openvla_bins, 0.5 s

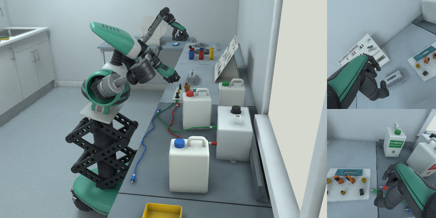R 53 -168 1839, 23 63 74, 85 24 -47, 18, tips 17 24 106, 17 70 108, 6 43 75, -10 40 66, -21 39 59. L 114 -461 2099, 3 91 42, -99 -4 16, 18, tips 17 -24 106, 17 -70 108, 6 -44 74, -10 -40 66, -21 -39 59. Base. Camera 1600, -2 -91 -41

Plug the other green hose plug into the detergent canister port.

133 197 161 128 125 127 48 128 128 128 128 128 128 128 128 128 128 128 128 128 128 128 128 128 128 128 128 128 49 128 128 128 128 128 128 128 128 128 128 128 128 128 128 128 128 128 128
